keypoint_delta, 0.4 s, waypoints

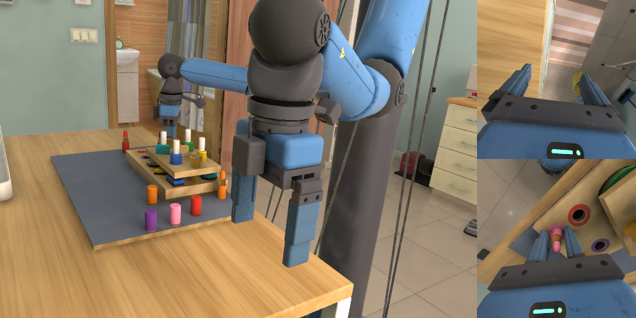R -177 352 1120, 0 100 0, 3 0 -100, 32. L 49 224 407, 0 100 0, 53 0 -85, 94. Base. Camera 409, 2 32 95, 100 -7 0

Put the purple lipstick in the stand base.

R498451502502500500501500500 L500500500 B500500500
